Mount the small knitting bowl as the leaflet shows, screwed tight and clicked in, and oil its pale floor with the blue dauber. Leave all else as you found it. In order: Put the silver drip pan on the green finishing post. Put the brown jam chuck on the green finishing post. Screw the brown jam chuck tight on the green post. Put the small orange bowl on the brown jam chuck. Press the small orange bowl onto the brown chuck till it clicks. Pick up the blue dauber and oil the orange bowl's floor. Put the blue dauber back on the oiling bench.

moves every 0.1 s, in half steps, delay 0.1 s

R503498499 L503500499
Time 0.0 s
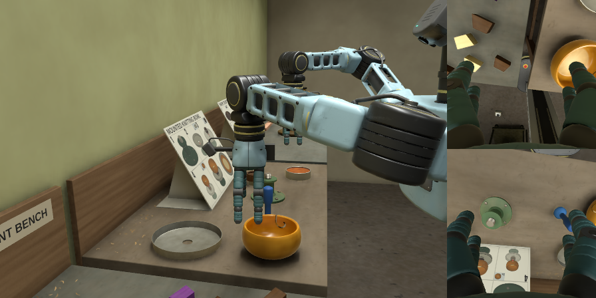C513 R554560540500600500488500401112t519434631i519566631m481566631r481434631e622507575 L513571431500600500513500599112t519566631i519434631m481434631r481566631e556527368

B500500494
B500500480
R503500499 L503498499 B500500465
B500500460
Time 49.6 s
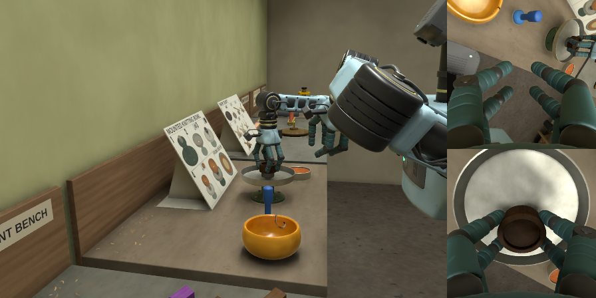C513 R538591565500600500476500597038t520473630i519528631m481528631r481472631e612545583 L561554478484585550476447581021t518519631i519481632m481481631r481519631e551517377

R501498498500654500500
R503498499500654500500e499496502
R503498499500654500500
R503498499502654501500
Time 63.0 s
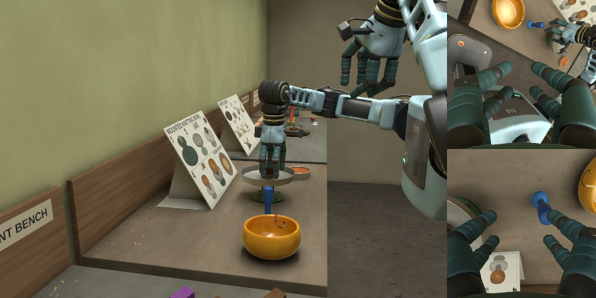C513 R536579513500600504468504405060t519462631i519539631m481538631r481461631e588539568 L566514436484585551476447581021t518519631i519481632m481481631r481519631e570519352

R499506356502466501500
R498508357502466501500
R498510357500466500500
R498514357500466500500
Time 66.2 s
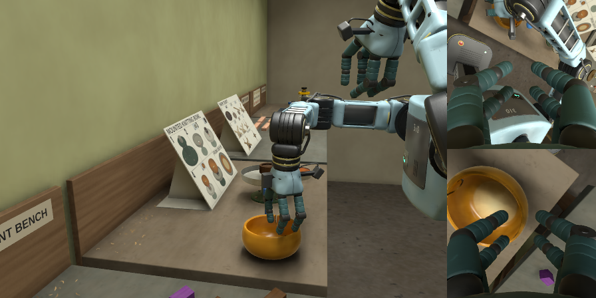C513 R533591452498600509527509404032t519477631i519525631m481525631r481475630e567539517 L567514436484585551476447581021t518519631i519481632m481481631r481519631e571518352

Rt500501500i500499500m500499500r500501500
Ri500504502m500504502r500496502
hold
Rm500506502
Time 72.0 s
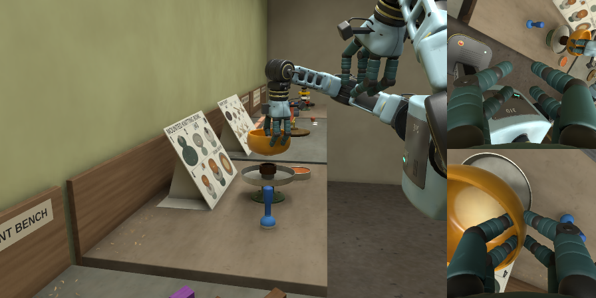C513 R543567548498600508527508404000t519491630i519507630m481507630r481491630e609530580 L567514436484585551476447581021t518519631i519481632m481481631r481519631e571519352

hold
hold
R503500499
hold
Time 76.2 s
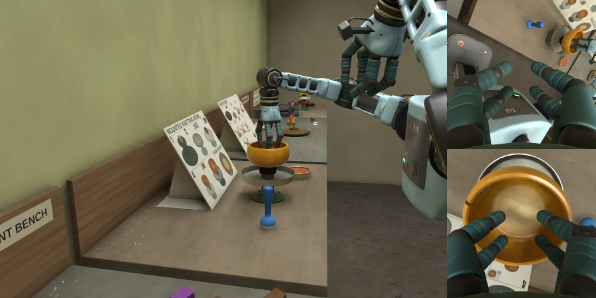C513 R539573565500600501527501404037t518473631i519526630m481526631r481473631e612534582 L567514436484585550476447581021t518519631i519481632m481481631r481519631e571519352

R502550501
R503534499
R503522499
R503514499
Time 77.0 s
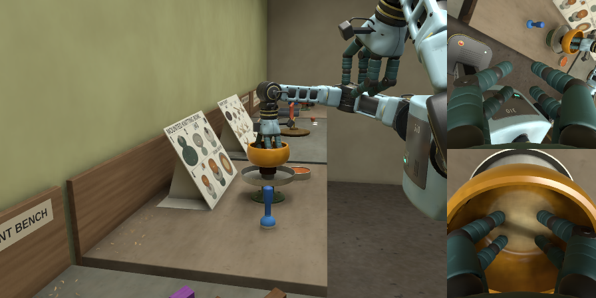C513 R539583565499600500527500404037t518473630i519526630m481526631r481473631e613537583 L567514436484585551476447581021t518519631i519481632m481481631r481519631e571519352

Ri500501501r500501501
Rm500502501
R502518501
Rt501502501i500502501
hold
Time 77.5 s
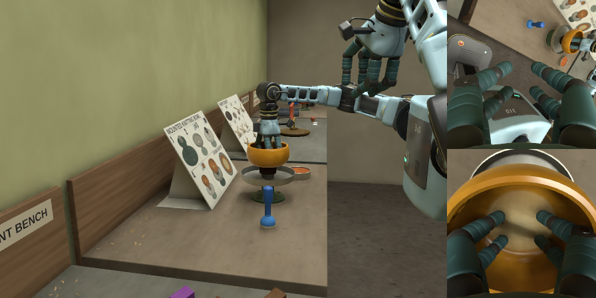C513 R538583565499600501527501404037t518473631i519526631m481526631r481473631e612538583 L567514436484585551476447581021t518519631i519481632m481481631r481519631e571519352

R502510501m500503501
R502498501498500499500
R503484499t500502500i500502501
R503468499
R504448498502500501500i500500499m500501500e498478496
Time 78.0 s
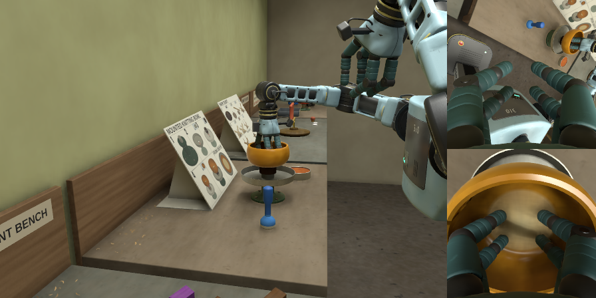C513 R538583565500600500527500404037t519474632i519527632m481528632r481474632e612537583 L566514436484585550476447581021t518519631i519481632m481481631r481519631e570519352

R506434494503500502500t500499499i500499499m500499499
R508430486506500501500
R510432476506500501500
R512442463506500501500
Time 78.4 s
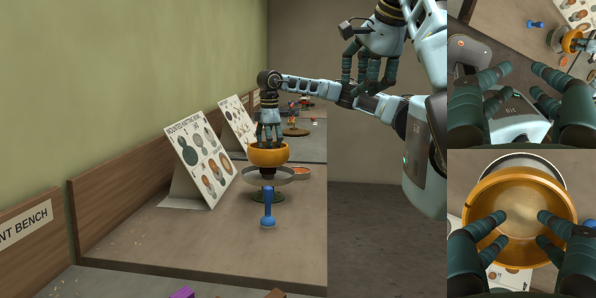C513 R539573564499600502527502404037t519474631i519527631m481527631r481474632e612534582 L567514436484585550476447581021t518519631i519481632m481481631r481519631e571519352

R516454449506500501500
R518474437506500501500
R521492431506500501500
R519516439
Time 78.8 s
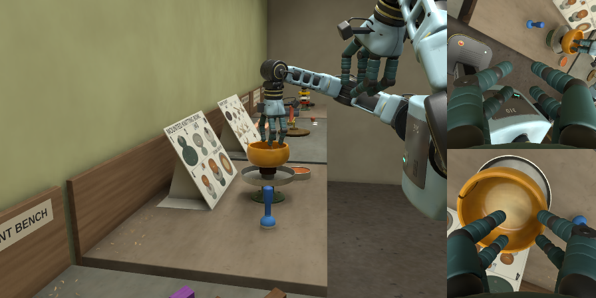C513 R541566556498600506527506404037t519474631i519527631m481527631r481474632e611531581 L567514436484585550476447581021t518519631i519481632m481481631r481519631e571519352

R514542457503500502500
R509556477
R505556491
R504542498500500500500
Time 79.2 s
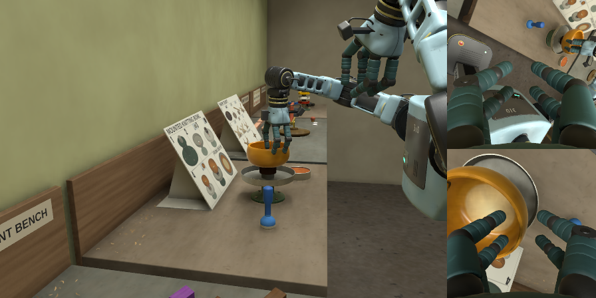C513 R543573550497600508527509404037t519474631i519527631m481527631r481474632e610533581 L567514436484585550476447581021t518519631i519481632m481481631r481519631e571519352

R503524499
hold
hold
hold
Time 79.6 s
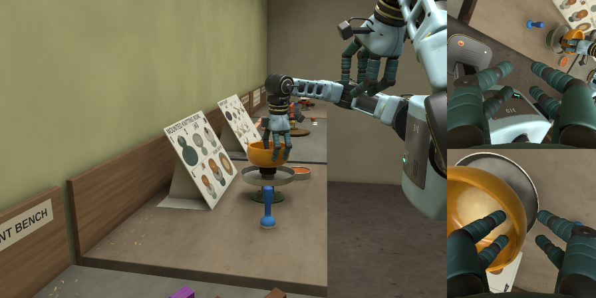C513 R543576550498600508527509404037t519474631i519527631m481527631r481474632e610534582 L567514436484585550476447581021t518519631i519481632m481481631r481519631e571519352

hold
Rt500504500i500495500m500495500r500506499
hold
Rt500504500r500506499
Rt500504500i500495500m500495500r500505500
Rt500504500i500496500m500496500r500504500
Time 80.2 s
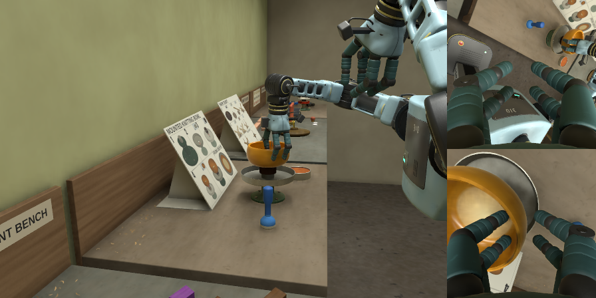C513 R543576550498600508527509404029t519477631i519522631m481523631r481479631e610534582 L567514436484585550476447581021t518519631i519481632m481481631r481519631e571519352

Rt500504500i500496500m500496500r500504500
Rt500504500i500496500m500496500r500505500
Rt500504500i500496500m500496500
Rt500504500i500496500m500496500r500504500
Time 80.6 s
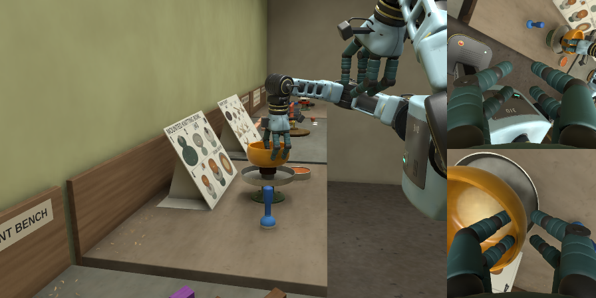C513 R543576550498600508527509404020t519482631i519518631m481518631r481483631e610534582 L567514436484585550476447581021t518519631i519481632m481481631r481519631e571519352

Rt500504500i500496500m500496500r500504500
Rt500504500i500496500m500496500r500504500
Rt500504500i500496500m500496500r500504500
Rt500504500i500496500m500496500r500505500
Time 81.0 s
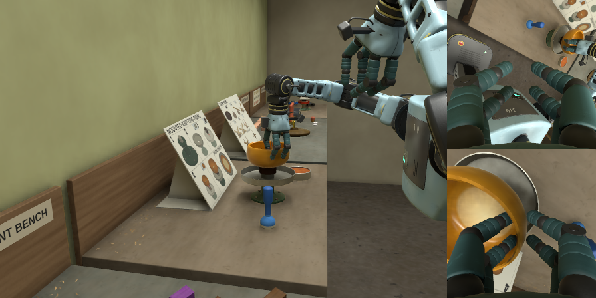C513 R543576550498600508527509404009t519488631i519513631m481513631r481488631e610534582 L567514436484585550476447581021t518519631i519481632m481481631r481519631e571519352

Rt500502500i500496500m500496500r500499500
Rt500499500i500496500m500496500r500499500
Rt500506498i500492497m500492497r500510496
Rt500519490i500475485m500475485r500529484
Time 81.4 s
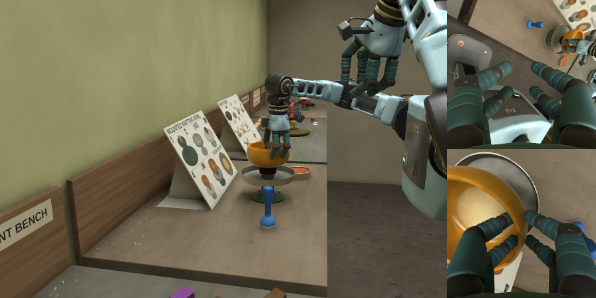C513 R543576550498600508527509404005t519489631i519510631m481510631r481488631e610534582 L567514436484585550476447581021t518519631i519481632m481481631r481519631e571519352

Rt500529481i500463470m500462470r500542468
Rt500530479i500460465m500460465r500543463
hold
Ri500461466m500461466
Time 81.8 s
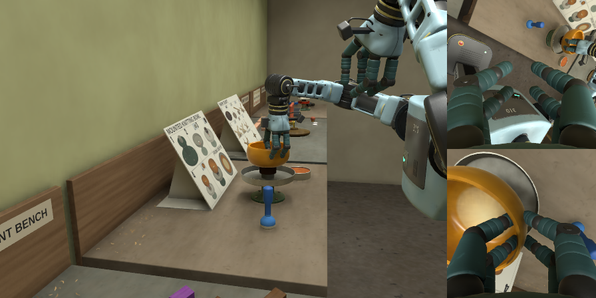C513 R543577550498600508527508404000t518491630i519507630m481507630r481492631e610534582 L567514436484585550476447581021t518519631i519481632m481481631r481519631e571519352

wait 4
R502496497
hold
hold
Rt500516491i500477486m500477486r500525485
Rt500499500i500499500m500499500r500499500
Rt500498500i500502500m500502500r500498500
R503494499t500496500i500504500m500504500r500496500
R503480499t500491500i500512500m500512500r500490499
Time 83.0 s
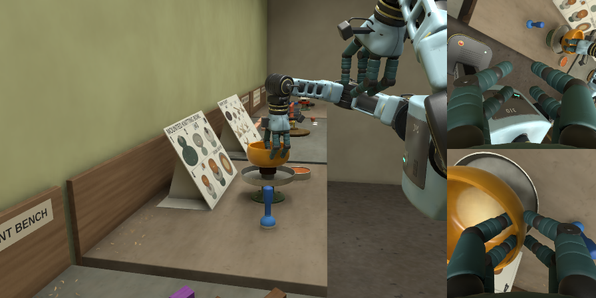C513 R543576549497600508527509404006t518487630i519509630m481510630r481488631e610534582 L567514436484585550476447581021t518519631i519481632m481481631r481519631e571519352

R502460497t500487500i500514500m500514500r500487499
R498442483t500491501i500511501m500511501r500490500
R492438465498500499500e472468481
R485460434497500498500r500499500
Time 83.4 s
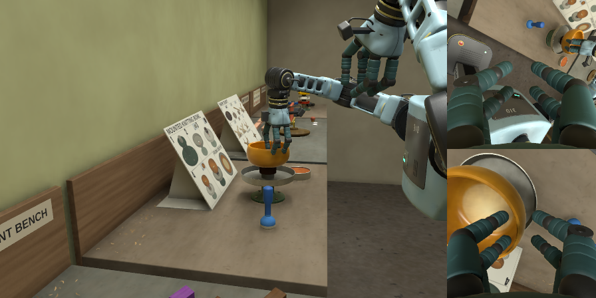C513 R543570548497600508527509404029t518477631i519521631m481522631r481477631e610532581 L567514436484585550476447581021t518519631i519481632m481481631r481519631e571519352

R478492406
R474522390494500499500
R471538383494500499500
R473546384494500499500
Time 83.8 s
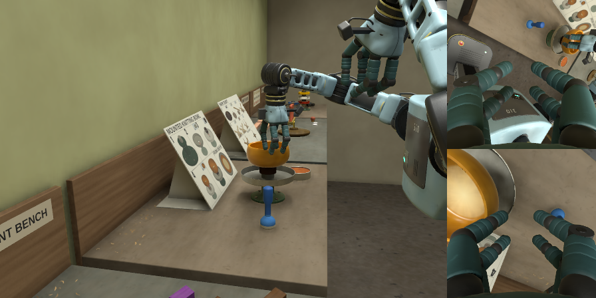C513 R539569534499600506527506404030t518476631i519522631m481523631r481477631e601528576 L567514436484585550476447581021t518519631i519481632m481481631r481519631e571518352

R473552387494500499500
R477550396493500500500
R480546407493500500500
R483538425493500500500e459508460
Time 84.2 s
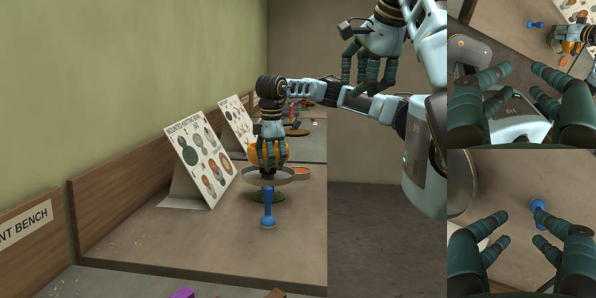C513 R534577514500600503527503404030t518476631i519522631m481523631r481477631e588530566 L567514436484585550476447581021t518519631i519481632m481481631r481519631e571518352

R488530445494500499500
R494518466496500500500
hold
hold
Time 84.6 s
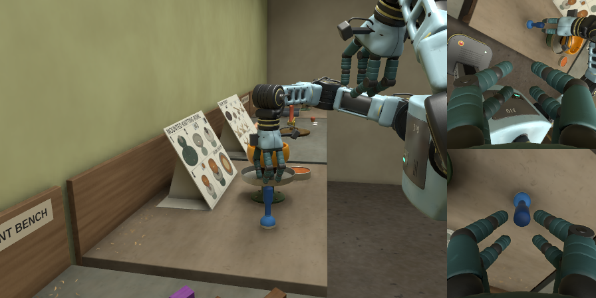C513 R532581507501600501527501404030t518476631i519522631m481523631r481477631e584531562 L567514436484585550476447581021t518519631i519481632m481481631r481519631e571519352

hold
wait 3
R502500501
R501502503
hold
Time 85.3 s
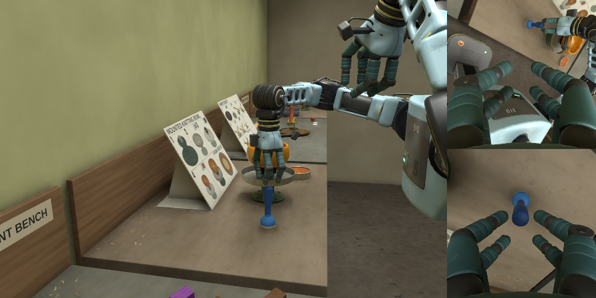C513 R532582507500600500527500404030t518476631i519522631m481523631r481477631e584531562 L567514436484585551476447581021t518519631i519481632m481481631r481519631e571519352

hold
hold
hold
R503518502
R503538502
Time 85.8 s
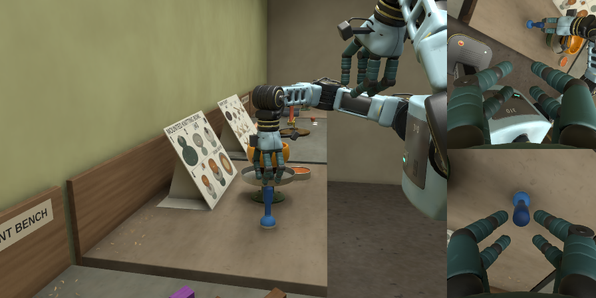C513 R532582507500600500527500404030t518476631i519522631m481523631r481477631e584531563 L567514436484585551476447581021t518519631i519481632m481481631r481519631e571519352

R502558501
R502564501
R502562501
R502552501
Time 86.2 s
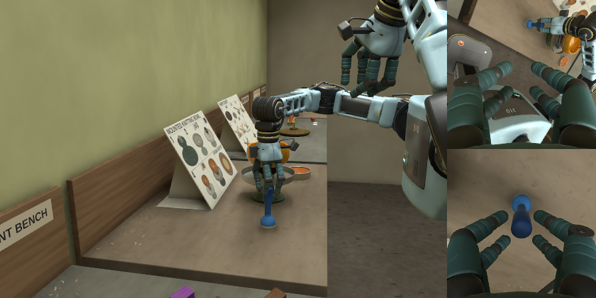C513 R531592507500600500527500404030t518476631i519522631m481523631r481477631e584536563 L567514436484585550476447581021t518519631i519481632m481481631r481519631e571519352

R503534499
hold
hold
hold
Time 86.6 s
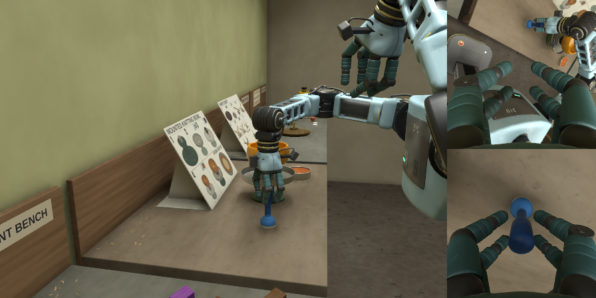C513 R531596507500600500527500404030t518476631i519522631m481523631r481477631e583537563 L567514436484585550476447581021t518519631i519481632m481481631r481519631e571519352

hold
Rt500505500i500495500m500495500r500504500
hold
Rt500505500i500495500m500495500r500504500
Rt500505500i500495500m500495500r500504500
Rt500505500i500495500m500495500r500504500
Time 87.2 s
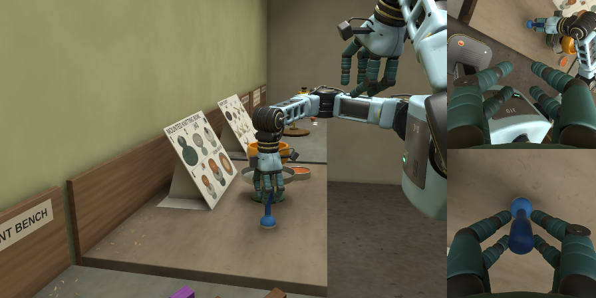C513 R532596507500600500527500404020t518482631i519518631m481518631r481481631e583537563 L567514436484585551476447581021t518519631i519481632m481481631r481519631e571519352

Rt500505500i500495500m500495500r500504500
Rt500505500i500495500m500495500r500504500
Rt500505500i500495500m500495500r500504500
Rt500505500i500495500m500495500r500504500
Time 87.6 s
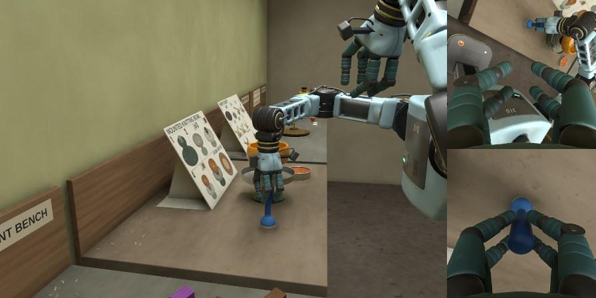C513 R531596507500600500527500404010t518487631i519513631m481513631r481485631e583537563 L567514436484585551476447581021t518519631i519481632m481481631r481519631e571519352

Rt500506500i500495500m500495500r500504500
Rt500501500i500495500m500501500r500504500
Ri500495500m500501500r500504501
Rt500501499i500498499m500499499r500499500
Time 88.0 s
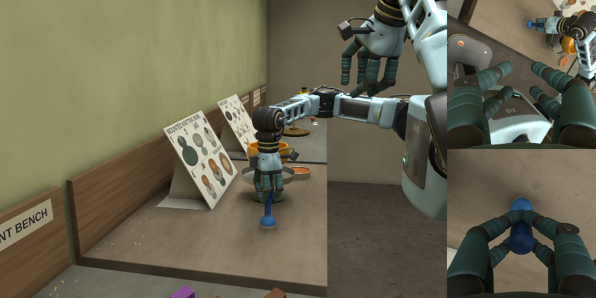C513 R532596507500600500527500404000t518491632i519508632m481510631r481489631e583537563 L567514436484585551476447581021t518519631i519481632m481481631r481519631e571519352

Rt500515493i500482490m500480490r500517491
Rt500526485i500467475m500464476r500533477
Rt500531477i500459462m500457463r500542464
R509492501t499528480i500462466m500464469r500536470
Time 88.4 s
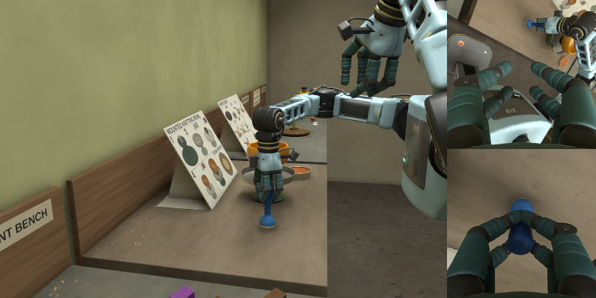C513 R531596507500600500527500404000t519495630i519505630m481504629r481493629e583537563 L567514436484585551476447581021t518519631i519481632m481481631r481519631e571519352

R522478499t499522486i500468475m500470478r500530478
R549468499t499520488i500469478m500472480r500528481
R583466500
R612468514498500499500t499522486i500467475m500470477r500530478
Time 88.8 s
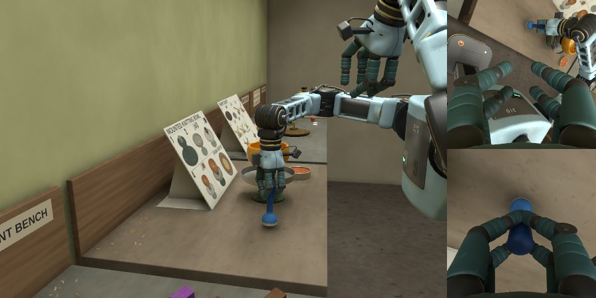C513 R534594507500600500527500404000t519496629i519505630m481503629r481493629e585536564 L566514436484585551476447581021t518519631i519481632m481481631r481519631e571519352

R626470534t499525483i500464470m500467473r500534474
R624472561t499527481i500461466m500464469r500537470
R615474585498500499500t499528479i500460463m500463466r500538467
R598478606
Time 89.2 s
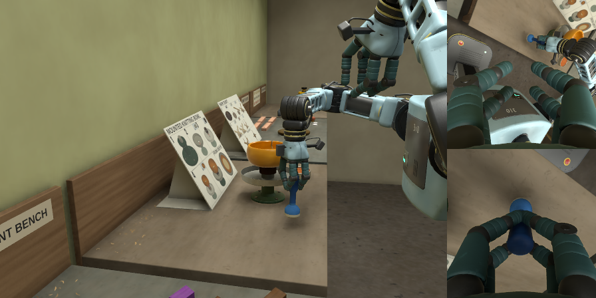C513 R552589511499600499527500404000t519496629i519505630m481503629r481493629e596535574 L567514436484585551476447581021t518519631i519481632m481481631r481519631e571519352

R583480620
R568482630t499528480
R558484635
R548486639
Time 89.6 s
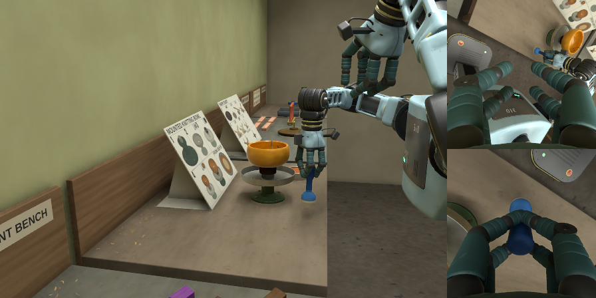C513 R566586529499600498527499404000t519496629i519505630m481503629r481494629e619538585 L567514436484585551476447581021t518519631i519481632m481481631r481519631e571519352

R539488643
R531490645501500498500
R527492648
R523494648501500498500
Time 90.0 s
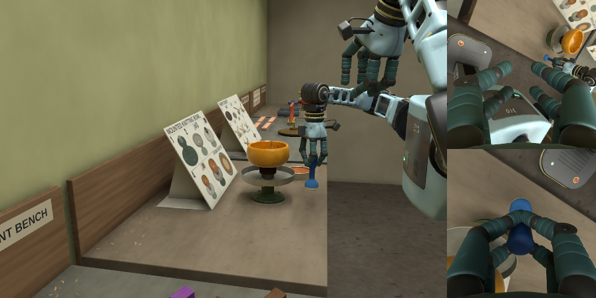C513 R573584554500600498527498404000t519496629i519505630m481503629r481494629e644543587 L567514436484585551476447581021t518519631i519481632m481481631r481519631e571519352

R518496647501500498500
R516498648
R511498648
R508500648
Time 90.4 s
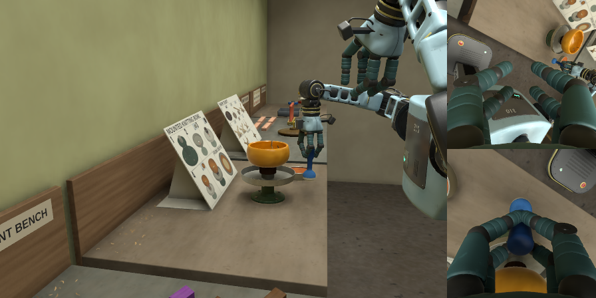C513 R576583578500600497527497404000t519496629i519505630m481503629r481494629e651544585 L567514436484585551476447581021t518519631i519481632m481481631r481519631e571519352

R506502649
R503506650
R500510646500500500500
R499518636
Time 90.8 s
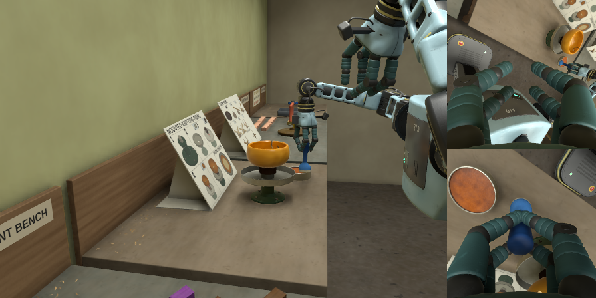C513 R577583599500600496527496404000t519496629i519505630m481503629r481494629e650544586 L567514436484585550476447581021t518519631i519481632m481481631r481519631e571519352

R498526619
R497532589
R500536551
R501532522
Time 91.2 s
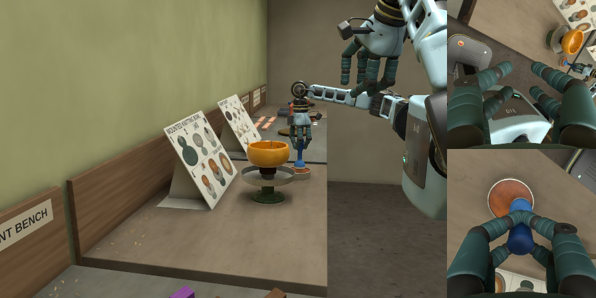C513 R576587619501600495527495404000t519496629i519505630m481503629r481494629e643543587 L567514437484585550476447581021t518519631i519481632m481481631r481519631e571519352

hold
Rt499526482i500462467m500465470r500536471
R502506501i500461466m500464469r500536470
Rt499528480i500460463m500463466r500538467
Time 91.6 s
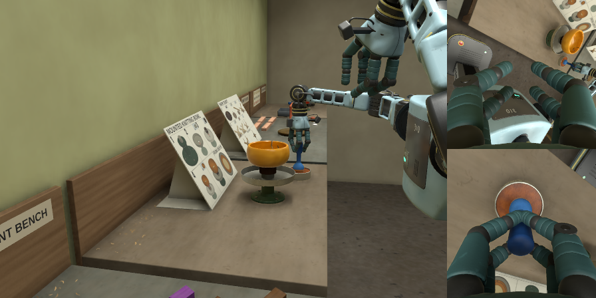C513 R576591622500600496527496404000t519496629i519505630m481503629r481494629e642544587 L567514436484585551476447581021t518519631i519481632m481481631r481519631e571519352

hold
R502502501
R502480501
R501452498
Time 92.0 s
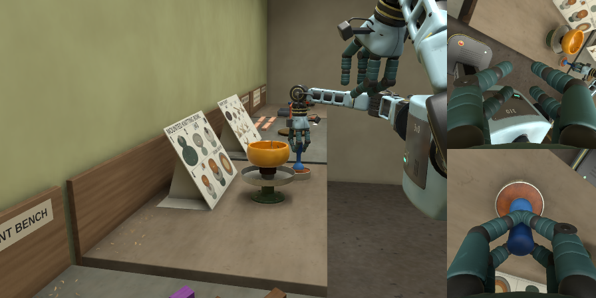C513 R576590622500600496527497404000t519496629i519505630m481503629r481494629e642544587 L567514436484585551476447581021t518519631i519481632m481481631r481519631e571519352

R494416487t499526482i500462467m500465470r500536471
R486388469t499521487i500468476m500471478r500530479
R473376447503500499500t499523485i500466473m500469475r500532476
R462378429t499526483i500463468m500466471r500535472
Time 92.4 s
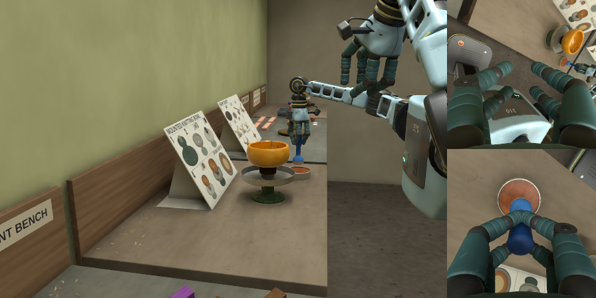C513 R575580621500600496527496404000t519496629i519505630m481503629r481493629e641542587 L567514437484585550476447582021t518519631i519481632m481481631r481519631e571519352

R453390417t499528480i500460463m500463466r500538467e451466497
R448402410e453444493
R445410401e458432489
R443416395e455430485
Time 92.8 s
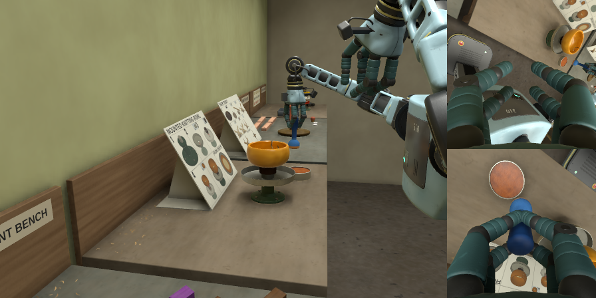C513 R568562609501600498528498404000t519496629i519505630m481503629r481494629e634538587 L567514436484585550476447582021t518519631i519481632m481481631r481519631e571518352

R441424387e450438482
R437432382500500500500e443442478
R433444377
R427454374500500500500
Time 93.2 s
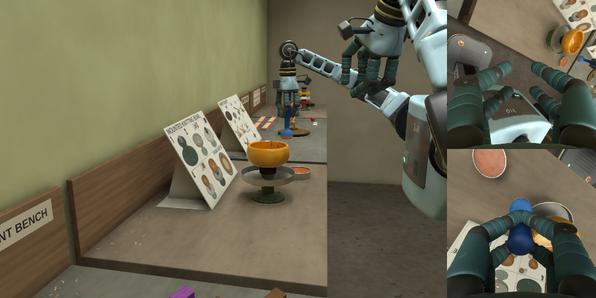C513 R556548589501600498527498404000t519496629i519505630m481503629r481494629e623525583 L567514436484585550476447581021t518519631i519481632m481481631r481519631e571518352

R427470372
R428486370
R437524387
R450564411
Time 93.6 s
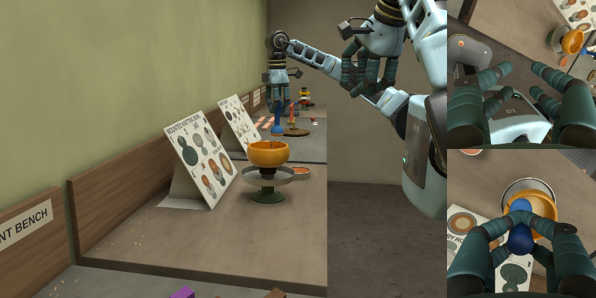C513 R544543569501600499527499404000t519496629i519505630m481503629r481494629e612519578 L567514436484585550476447581021t518519631i519481632m481481631r481519631e571518352

R470594443
R487604471e498528511
R497592489
R502572497
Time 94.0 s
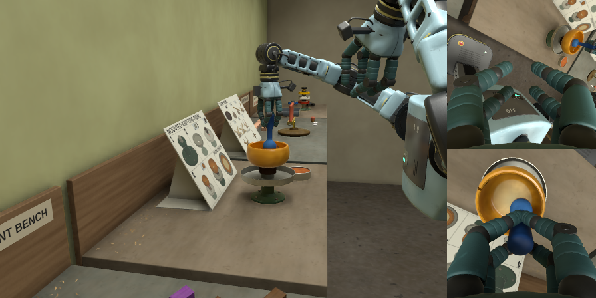C513 R539555560501600499527499404000t519496629i519505630m481503629r481494629e610522578 L566514436484585550476447581021t518519631i519481632m481481631r481519631e571518352

R503544499
R503522499500500500500t499527481i500461465m500464468r500537469
Rt499522486i500466474m500470476r500531477
Ri500466473m500469476
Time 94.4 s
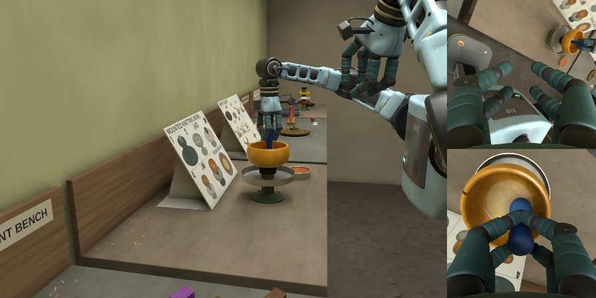C513 R539564560501600498527498404000t519496629i519505630m481503629r481494629e611525580 L567514436484585550476447581021t518519631i519481632m481481631r481519631e571518352

Rt499525483i500463468m500466471r500535472
Rt499528480i500460463m500463466r500538467
R499502502500516500500
R491502504500554500500
